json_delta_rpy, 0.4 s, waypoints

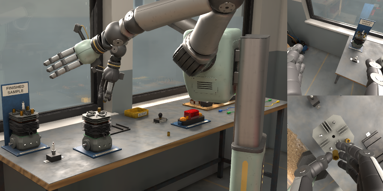R 556 -42 257, 24 9 -97, 56 -83 6, 10, tips 0 -13 144, 23 11 146, 0 14 147, -23 12 146. L 470 420 470, 86 -7 -50, -8 -100 0, 126, tips 0 76 145, 23 -74 147, 0 -74 147, -23 -74 147. Base. Camera -253 1536 661, 36 -91 -22, -93 -37 1

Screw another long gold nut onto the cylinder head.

{"right": {"position": {"x": 15.7, "y": 57.0, "z": -26.5}, "rotation": {"roll": -5.4, "pitch": 13.3, "yaw": 13.8}, "grip": 0.00, "thumb": {"thumb_x": 0.0, "thumb_y": 2.6, "thumb_z": -0.5}, "index": {"index_x": 0.0, "index_y": 0.2, "index_z": -0.4}, "middle": {"middle_x": 0.0, "middle_y": -3.8, "middle_z": -1.4}, "ring": {"ring_x": 0.0, "ring_y": -0.1, "ring_z": 0.0}}, "left": {"position": {"x": 0.4, "y": 1.3, "z": -0.7}, "rotation": {"roll": -0.1, "pitch": 0.0, "yaw": -0.1}}, "base": {"forward": 0.0, "left": 0.1, "turn_left": 0.0}}
